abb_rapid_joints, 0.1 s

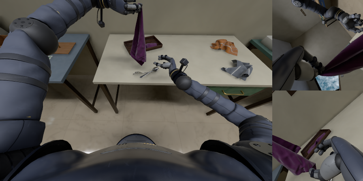R joints 31 51 -49 119 -11 -40 150, 590 -139 1019, 57 79 -21, 81 -59 0, 45, tips 15 17 124, 23 77 126, 6 77 125, -10 40 66, -21 39 60. L joints 101 14 -101 34 8 83 8, 677 -12 1255, 43 -90 -10, 90 43 -1, 0, tips 13 -44 124, 25 -46 124, 7 -52 126, -10 -43 56, -22 -42 51. Torso joints 703. Base. Head 0 57. Camera 120 0 1401, 54 0 -84, 0 -100 0
T_ROB_R: MoveAbsJ [30.7,51.0,-49.2,119.1,-10.6,-39.8,150.2], vmax, fine, tool0;
T_ROB_R: g_MoveTo 45.0;
T_ROB_R: Set_thumb [14.9,16.9,124.1];
T_ROB_R: Set_index [23.5,76.8,125.6];
T_ROB_R: Set_middle [6.0,76.9,125.2];
T_ROB_R: Set_ring [-9.7,40.2,66.2];
T_ROB_R: Set_little [-21.1,39.3,59.6];
T_ROB_L: MoveAbsJ [100.8,14.3,-100.7,33.7,7.6,83.0,8.4], vmax, fine, tool0;
T_ROB_L: g_MoveTo 0.0;
T_ROB_L: Set_thumb [13.0,-43.6,124.2];
T_ROB_L: Set_index [24.5,-45.8,124.2];
T_ROB_L: Set_middle [7.0,-52.3,126.5];
T_ROB_L: Set_ring [-10.0,-43.3,55.7];
T_ROB_L: Set_little [-21.9,-42.0,50.9];
Set_torso [703.2];
Set_base [0.0,0.0,0.0];
Set_head [0.0,57.3];

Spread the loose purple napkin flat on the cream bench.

T_ROB_R: MoveAbsJ [30.6,51.3,-49.2,119.2,-10.4,-39.3,150.1], vmax, fine, tool0;
T_ROB_R: g_MoveTo 45.1;
T_ROB_R: Set_thumb [14.9,16.8,124.1];
T_ROB_R: Set_index [23.5,77.3,125.5];
T_ROB_R: Set_middle [6.0,77.0,125.2];
T_ROB_R: Set_ring [-9.8,40.2,66.4];
T_ROB_R: Set_little [-20.5,38.8,59.1];
T_ROB_L: MoveAbsJ [100.6,13.8,-100.6,32.5,7.6,84.5,8.4], vmax, fine, tool0;
T_ROB_L: Set_thumb [18.8,-72.0,110.5];
T_ROB_L: Set_index [18.7,-33.7,118.1];
T_ROB_L: Set_middle [4.4,-35.2,116.8];
T_ROB_L: Set_ring [-10.1,-43.6,55.6];
T_ROB_L: Set_little [-21.4,-41.8,51.4];
Set_base [0.2,0.0,0.0];
